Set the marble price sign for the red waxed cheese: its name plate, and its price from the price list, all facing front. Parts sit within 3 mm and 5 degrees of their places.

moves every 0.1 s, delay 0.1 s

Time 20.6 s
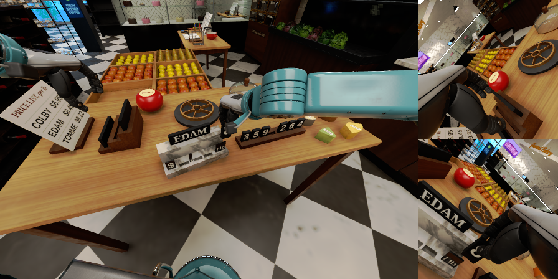C547 R511571335493598518464481591007t515535624i521557625m504558625e594523286 L421547336498598520491520402054t515488624i521419626m504418625e367531259

R442501475498497499500e448495517
R444502475498498500500e447493512
R453508478498498500500e454499508
R468518485
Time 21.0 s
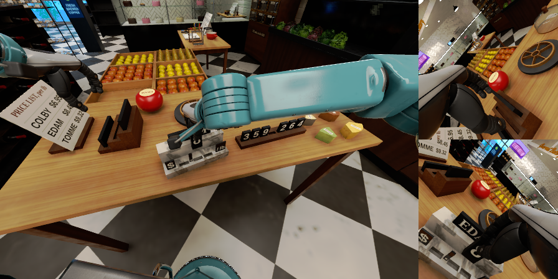C547 R486571324494599514460484590007t515535624i521557625m504558625e572520293 L421547335498598520491519402054t515488624i521419626m504418625e367531259

R483527492499499500500
R494529498
R499522500
R500511500
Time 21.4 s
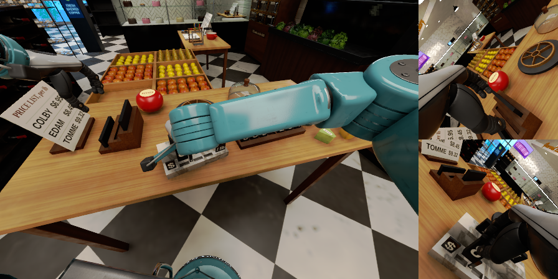C547 R477581320494599513459486590007t515535624i521557625m504558625e563526295 L421547336498598520491519402054t515488624i521419626m504418625e367531259

hold
hold
hold
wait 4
R502502500504500501500
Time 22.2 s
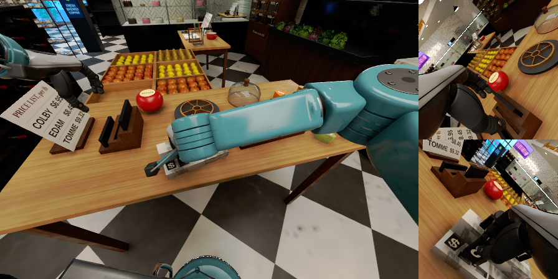C547 R477584320494599513459486590007t515535624i521557625m504558625e563528296 L421547336498598520491520402054t515488624i521419626m504418625e367531259

R502504500506500502500
R501505499505499502500
R501506499503500501500
R500506499502500500500
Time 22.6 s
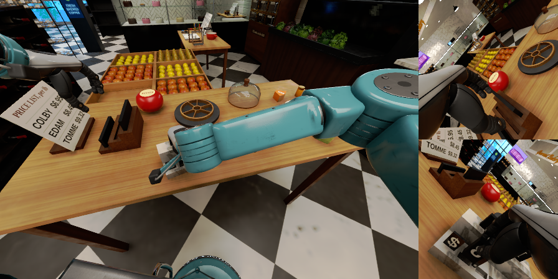C547 R478586320492598519459479589007t515535624i521557625m504558625e564530296 L421547336498598520491520402054t515488624i521419626m504418625e367531259

R500506500
R500506500e500501501
R500505500e500501501
R500505500e499501500
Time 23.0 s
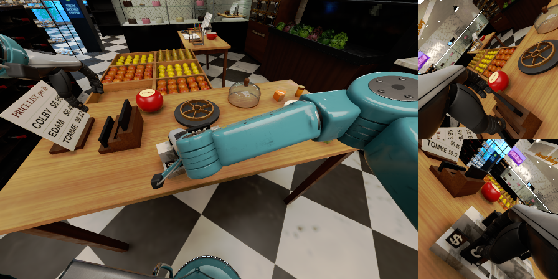C547 R478588320492598521459478588007t515535624i521557625m504558625e563530296 L421547336498598520491519402054t515488624i521419626m504418625e367531259

R500504500
R500505499501500501500
R500506499
R501506499502500501500
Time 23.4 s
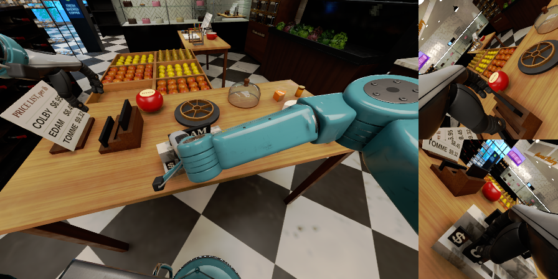C547 R478590320491597521459477588007t515535624i521557625m504558625e563532296 L421547336498598520491520402054t515488624i521419626m504418625e367531259

R501505499502500501500
hold
R500501500
R500501500
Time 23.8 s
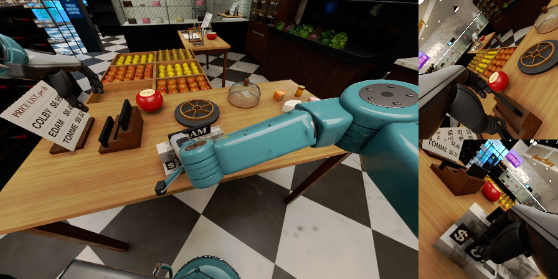C547 R478592320490597523459475588007t515535624i521557625m504558625e564534296 L421547336498598520491519402054t515488624i521419626m504418625e367531259

hold
hold
Rt501506499i500497499m500498499
R500500499t500499500i500499500m500499500
Ri500501500m500501500
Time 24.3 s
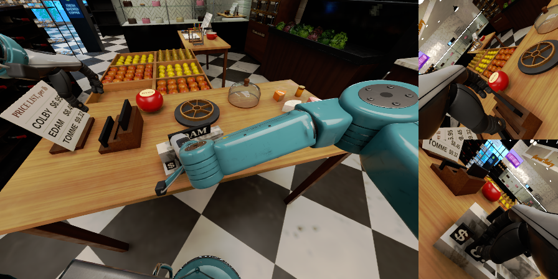C547 R478592320490597523459475588008t515534625i521558625m504558625e564534296 L421547336498598520491520402054t515488624i521419626m504418625e367531259

Rt500499500i500502500m500502500
Rt500499500i500503500m500503500
Rt500498500i500503500m500503500
Rm500503500
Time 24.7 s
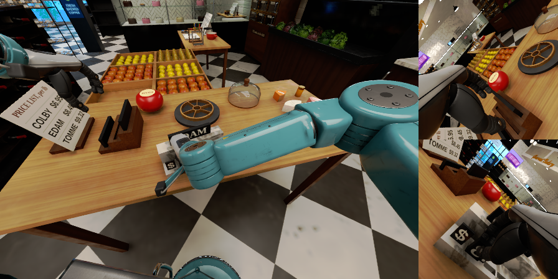C547 R478592320490597523459475588013t515532625i521560625m504560625e564534296 L421547336498598520491519402054t515488624i521419626m504418625e367531259

Ri500502500
hold
R502491500t500497500i500503500m500503500
R504473501i500503500
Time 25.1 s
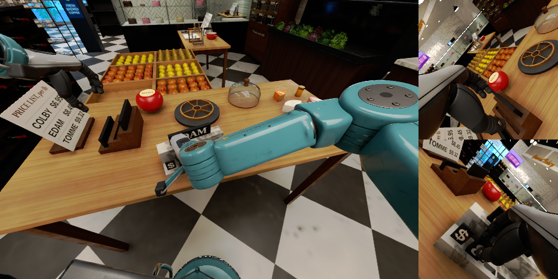C547 R478592319490597523459475588016t515531624i521563625m504563625e564534296 L421547336498598520491519402054t515488624i521419626m504418625e367531259

R515465506t500498500e517476496
R534474515501501500500e536481493
R550488522501502500500e550491489
R558497525500502500500e556497484
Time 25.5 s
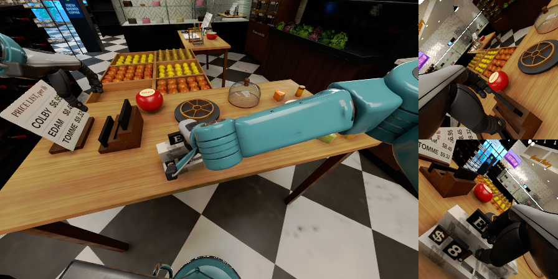C547 R488580323491597524460474588021t515528624i521565625m504565625e572526294 L421547336499598520491520402054t515488624i521419626m504418625e367531259

R560501525500502500500e554501480
R560502525500502500500e553502476
R560502525500502500500e549501473
R560501526500502500500e542500472
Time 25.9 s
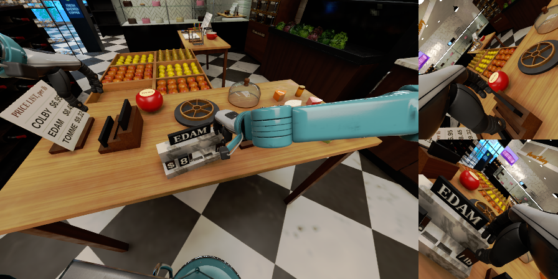C547 R513580334491597524463474589021t515528624i521565626m504565625e595526286 L421547336499598520491520402054t515488624i521419626m504418625e367531259

R560501525500502500500e538502471
R560502525500502500500e534502471
R560503525500502500500e527502474
R560502526500502500500e522499476
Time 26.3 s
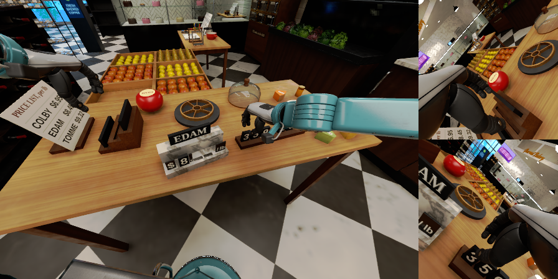C547 R538581344491596525465474590021t515528624i521565626m504565625e611527274 L421547336498598520491520402054t515488624i521419626m504418625e367531259

R560501526500502500500e517499480
R560501525500502500500e513497483
R560502525500502500500e510498486
R559501525501502500500e505499493
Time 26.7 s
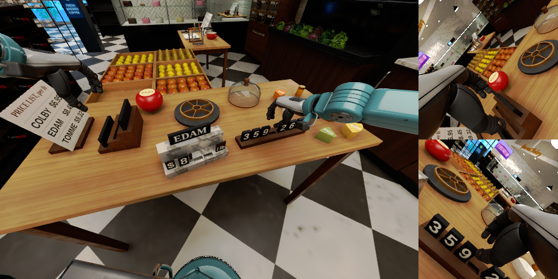C547 R563582354491596525467474591021t515528624i521565626m504565625e618526265 L421546336498598520491520402054t515488624i521419626m504418625e367531259

R559502525501502500500e503502496
R560502526501502500500
R556504524500502500500
R547510519500502500500
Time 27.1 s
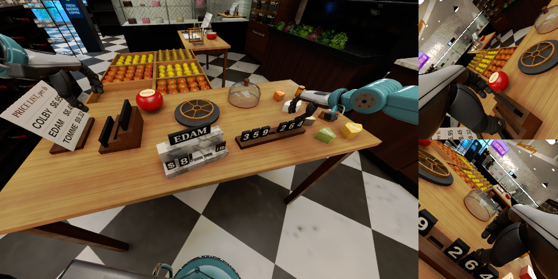C547 R589583365492596526471473592021t515528624i521565626m504565625e620528263 L421547336498598520491520402054t515488624i521419626m504418625e367531259

R532510513
R515506507
hold
R499500500
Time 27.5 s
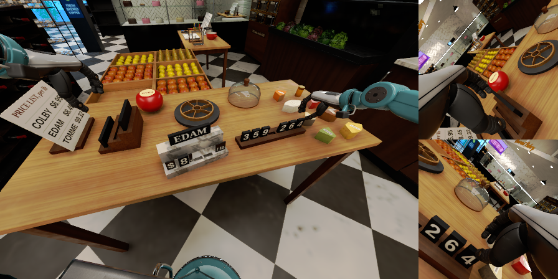C547 R600586370492596526472473592021t515528624i521565626m504565625e619535265 L421547336498598520491519402054t515488624i521419626m504418625e367531259

hold
R500501500
R500507500
R500514501
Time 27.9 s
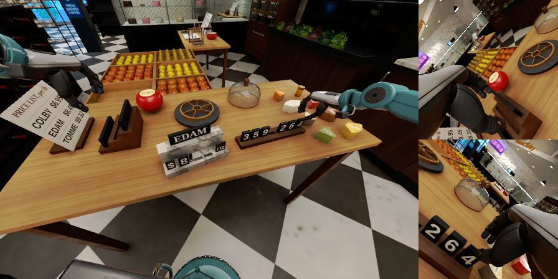C547 R600586370492596526472472592021t515528624i521565626m504565625e619535265 L421547336498598520491520402054t515488624i521419626m504418625e367531259

R500516501
R500512500
R500510499
R500509500
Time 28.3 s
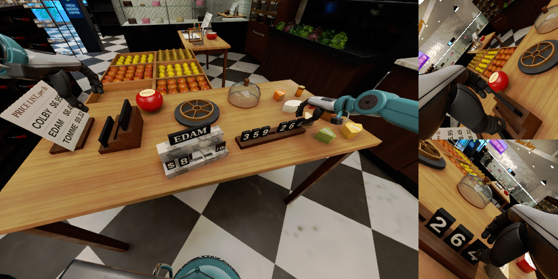C547 R600592370492596526472473592021t515528624i521565626m504565625e619538266 L421547336498598520491519402054t515488624i521419626m504418625e367531259

R501506500
R500503500
R500500500
hold
hold
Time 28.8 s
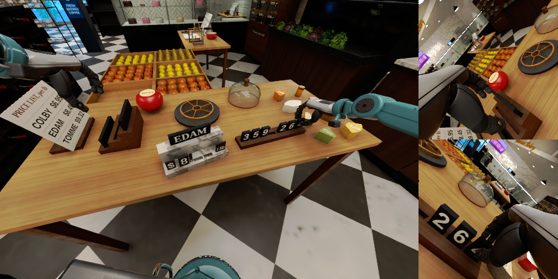C547 R600594370492596526472472592021t515528624i521565626m504565625e619539266 L421547336498598520491520402054t515488624i521419626m504418625e367531259

Rt500506500i500495500m500495500
hold
Rt500506500i500494500m500494500
Rt500505500i500494500m500494500
Rt500501500i500494500m500494500
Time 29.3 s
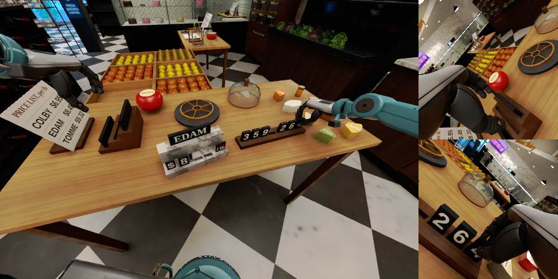C547 R600594370492596526472472592010t515534625i521560626m504560626e619539266 L421547336498598520491520402054t515488624i521419626m504418625e367531259

Rt500503499i500498499m500499499
Rt501509497i500496498m501499498
Rt501514495i499495497m501498498
Ri499493497
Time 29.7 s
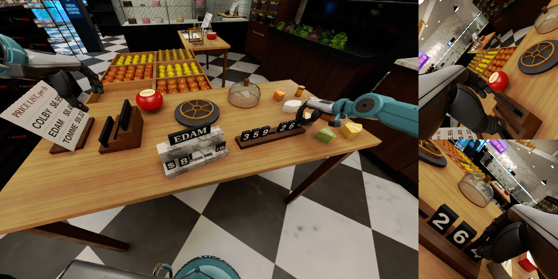C547 R600594370492596526472473592008t515535624i521558625m504559625e619539266 L421547336498598520491519402054t515488624i521419626m504418625e367531259

Rm500495498
hold
hold
R500494500
R500488500
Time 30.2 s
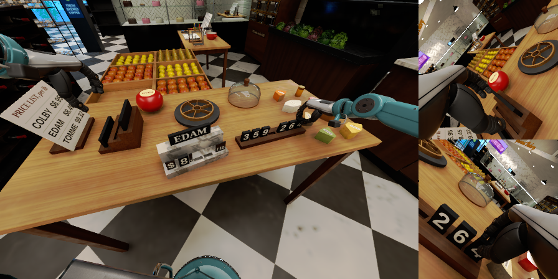C547 R600594370492596526472473592007t515535624i521558625m504558625e619539266 L421547336498598520491520402054t515488624i521419626m504418625e367531259

R500479500e502488497
R499472500e501483499
R497464499
R490460496
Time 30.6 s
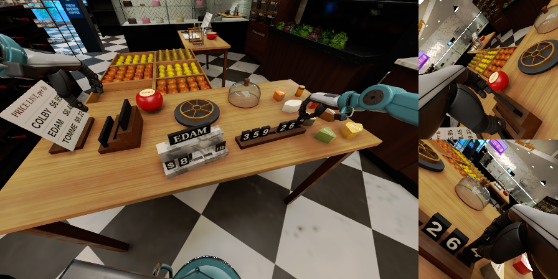C547 R600586370492596526472472592007t515535624i521558625m504558625e619534265 L421547336498598520491519402054t515488624i521419626m504418625e367531259

R474469489499499500500
R458481482498499500500
R448491478498498499500e498475496
R444496477498498499500
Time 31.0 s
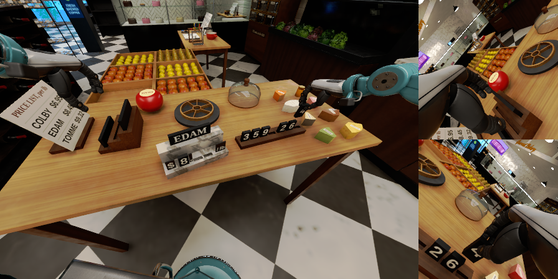C547 R590573366492596525471474592007t515535624i521558625m504558625e620526263 L421547336498598520491519402054t515488624i521419626m504418625e367531259

R443499477498498499500 L500500500
R443500477498498500500
R444499478498498500500
R444498477498498500500e485490514
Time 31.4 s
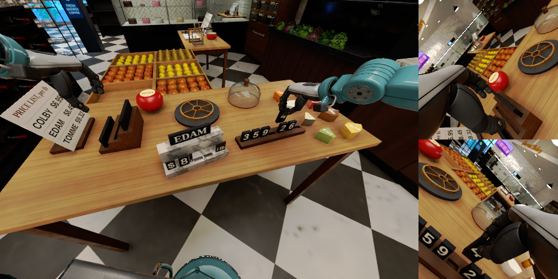C547 R566573356493597523468476592007t515535624i521558625m504558625e617519264 L421547336498598520491519402054t515488624i521419626m504418625e367531259

R444499477497498500500e482488516
R444499477497498500500e478490519
R443498478498498500500e475491521
R443499477498498499500e472492522
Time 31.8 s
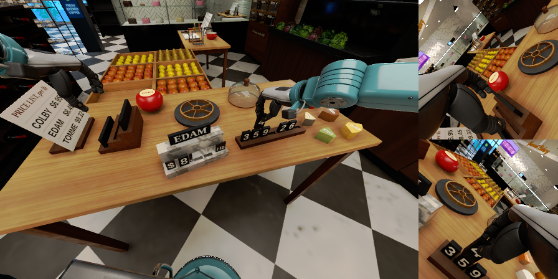C547 R542572347493598519465479591007t515535624i521558625m504558625e610514270 L421547336498598520491519402054t515488624i521419626m504418625e367531259

R443498477498498499500e467489522
R444500477498498499500
R444499478498498500500
R444501477498498500500
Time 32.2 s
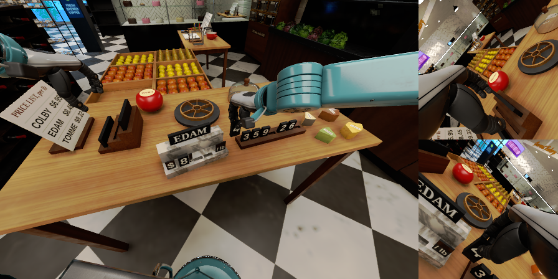C547 R519571337494598517462482591007t515535624i521558625m504558625e597510280 L421547336498598520491519402054t515488624i521419626m504418625e367531259

R445502478498498499500e454492517
R449505479498498499500
R463513485
R479523491
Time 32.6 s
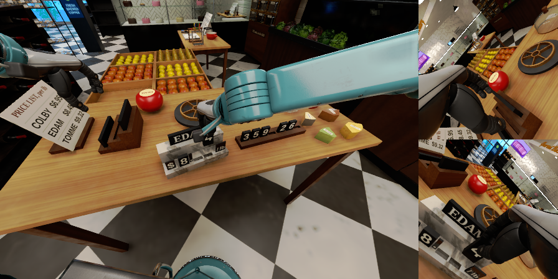C547 R496572328495599513460486590007t515535624i521558625m504558625e578508287 L421547336498598520491519402054t515488624i521419626m504418625e367531259

R491528497
R497526499
R500516500e498508503
hold
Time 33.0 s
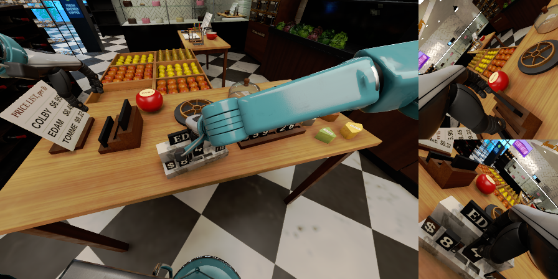C547 R490582326495599513460486590007t515535624i521558625m504558625e572515291 L421547336498598520491519402054t515488624i521419626m504418625e367531259

hold
hold
hold
R500502499503499501500
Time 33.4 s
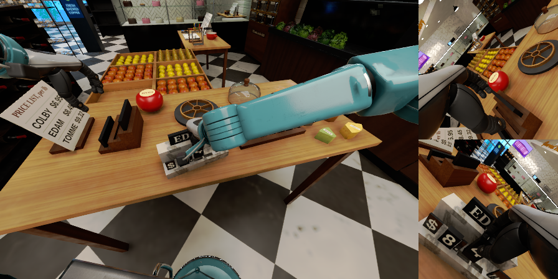C547 R490584326494599513459486590007t515535624i521558625m504558625e572515292 L421547336498598520491519402054t515488624i521419626m504418625e367531259

R499505498505498501500
R499506498505498501500
R499505499503499501500
R500505500
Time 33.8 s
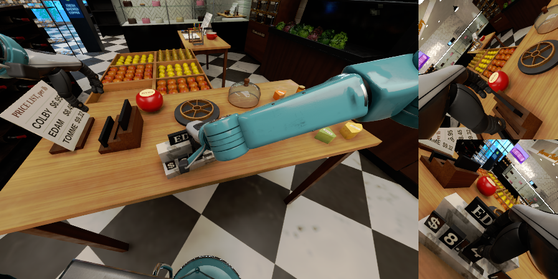C547 R489586325493598519458480588007t515535624i521558625m504558625e572517292 L421547336498598520491519402054t515488624i521419626m504418625e367531259

R500506500
R500506500
R500506500
R500505500
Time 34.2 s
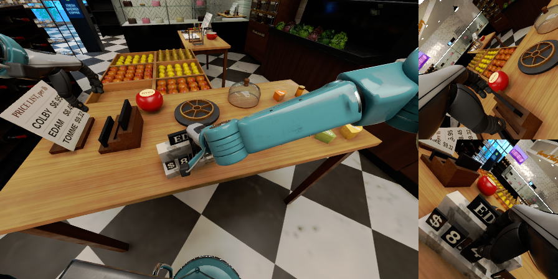C547 R490588325493598519458480588007t515535624i521558625m504558625e572519293 L421547336498598520491519402054t515488624i521419626m504418625e367531259

R500504500
R500505499501500501500
R500506498502500501500
R501506498502500501500
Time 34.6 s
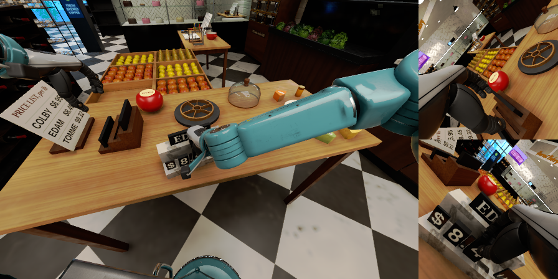C547 R490590325492598520458478588007t515535624i521558625m504558625e572521293 L421547336498598520491520402054t515488624i521419626m504418625e367531259

R500505499502500501500
R500504500
Re498498500
hold
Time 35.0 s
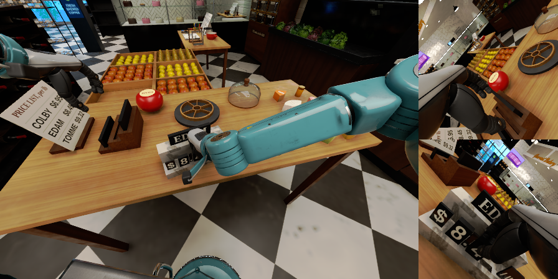C547 R490592325491597522458476588007t515535624i521558625m504558625e572523294 L421547336498598520491519402054t515488624i521419626m504418625e367531259

hold
R501500499t501509498i500495499m500497499
Rt500503500i500498500m500499500
Rt500499500i500501500m500501500
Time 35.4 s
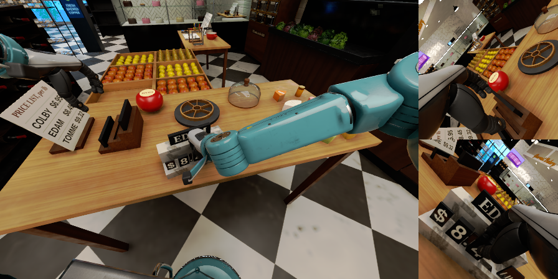C547 R490592325491597522458476588008t515535624i521558625m504558625e572522293 L421547336498598520491520402054t515488624i521419626m504418625e367531259

Rm500501500
Rt500498499i500502499m500502499
Ri500502500m500502500
Rt500498500i500502500m500502500
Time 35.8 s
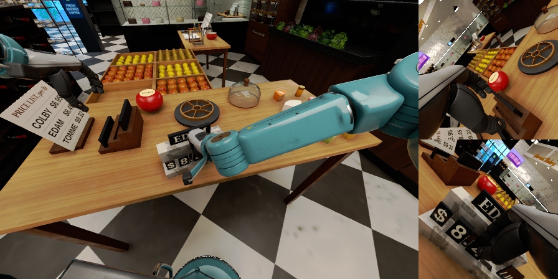C547 R490592325491597522458476588012t515533624i521560625m504560625e572522293 L421547336498598520491519402054t515488624i521419626m504418625e367531259

R500491500t500496500i500504500m500505500
R501474500
R511466505501501500500i500503500
R526471513501502500500e525478488
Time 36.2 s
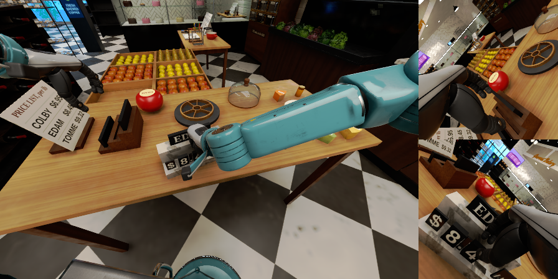C547 R490585325491597522458476588020t515529624i521564625m504565625e573519293 L421547336498598520491519402054t515488624i521419626m504418625e367531259

R539482520500503500500
R547491524500503501500
R550498525501503501500
R550503526501504501500e536504484
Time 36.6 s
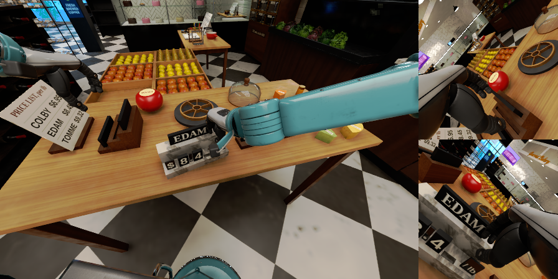C547 R507578333491597524462475589021t515529624i521565625m504565625e587513286 L421546335498598520491520402054t515488624i521419626m504418625e367531259

R550506526500504500500
R550506526501504500500
R550507526501504501500
R550506526501504501500e523506484
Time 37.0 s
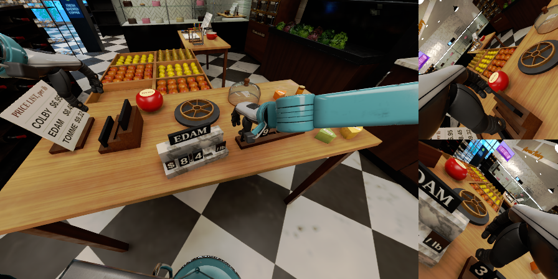C547 R528581344492596525467473591021t515529624i521565625m504565625e601516279 L421547336499598520491520402054t515488624i521419626m504418625e367531259

R545508523500503500500
R537512519501503500500
R525512513
R512507506
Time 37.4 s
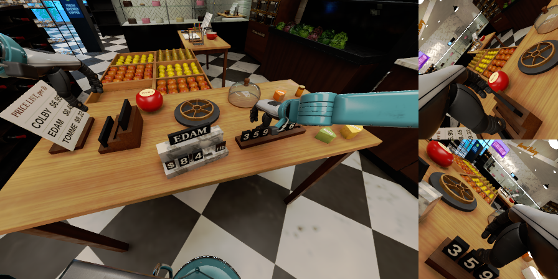C547 R546585353492596526472472592021t515529624i521565625m504565625e609520274 L421547336498598520491520402054t515488624i521419626m504418625e367531259

R502501501
hold
hold
hold
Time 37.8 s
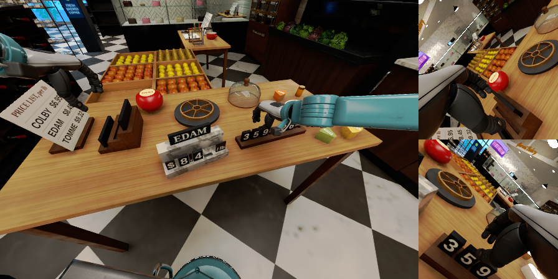C547 R547586353492596527472472592021t515529624i521565625m504565625e610521273 L421547336498598520491520402054t515488624i521419626m504418625e367531259

hold
hold
R499500500
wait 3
R501508500
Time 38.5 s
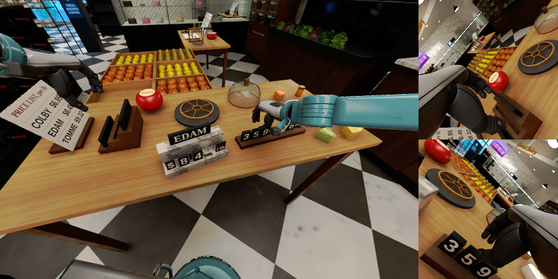C547 R547586353492596527472472592021t515529624i521565625m504565625e610521273 L421547336498598520491519402054t515488624i521419626m504418625e367531259

R501515500499500500500
R501516500
R500512500
R499510499
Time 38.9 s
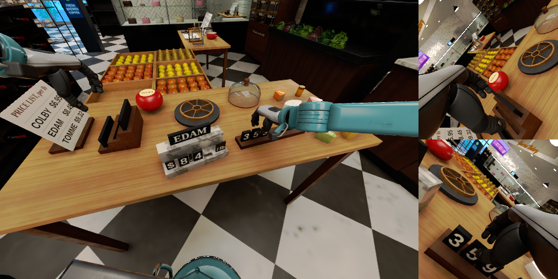C547 R547591353492596526472473592021t515529624i521565625m504565625e610524274 L421547336498598520491519402054t515488624i521419626m504418625e367531259

R500508500
R500505500
hold
hold
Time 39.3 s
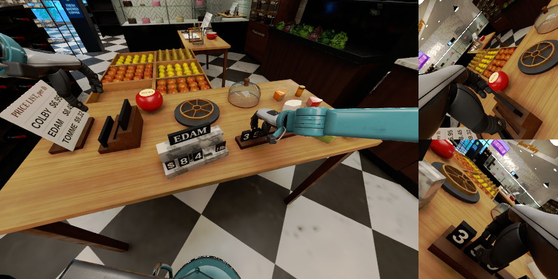C547 R547594353492596526472473592021t515529624i521565625m504565625e610527275 L421547336498598520491519402054t515488624i521419626m504418625e367531259

hold
Rt500504500i500496500m500496500
hold
Ri500496500m500496500
Rt500503500i500496500m500496500
Ri500496500m500496500
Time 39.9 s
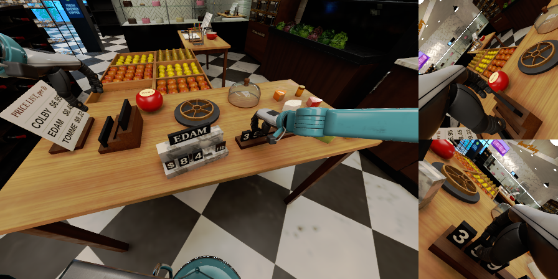C547 R547594353492596526472473592013t515532624i521561625m504561625e610527275 L421547336498598520491520402054t515488624i521419626m504418625e367531259

Rt500503500i500496500m500496500
Rt500499500i501500500m500501500
Rt500504499i500498499m500500499
Rt501508498i499495498m500498499
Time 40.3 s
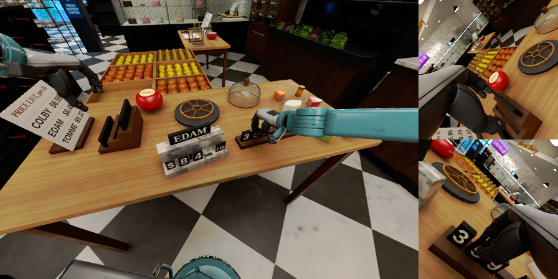C547 R547594353492596526472473592010t515533624i521558626m504559625e610527275 L421547336498598520491520402054t515488624i521419626m504418625e367531259

Rt501511497i499493498m500496499
hold
Rt501510497i500493498m500496499
Rt501511497
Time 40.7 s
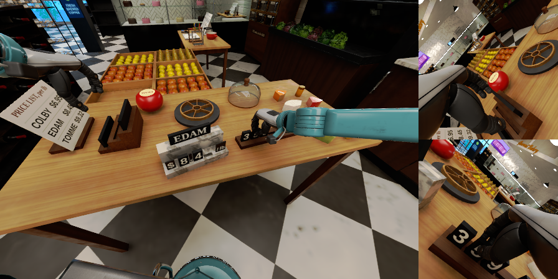C547 R547594353492596526472473592008t515535624i521557625m504558625e610527275 L421547336498598520491520402054t515488624i521419626m504418625e367531259

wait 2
R500495500e498493500
R500489500
R500479500
R500472500
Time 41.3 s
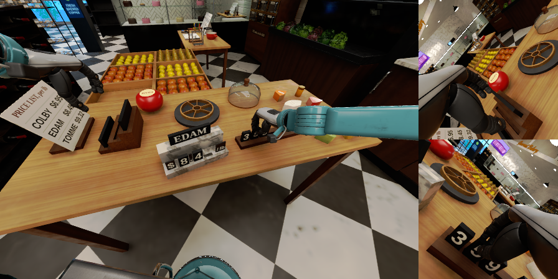C547 R547592353492596526472473592007t515535624i521557625m504558625e610525275 L421547336498598520491520402054t515488624i521419626m504418625e367531259

R498462500
R493458497e496469492
R476467488498498499500e487472500
R458481479496497499500e480479508
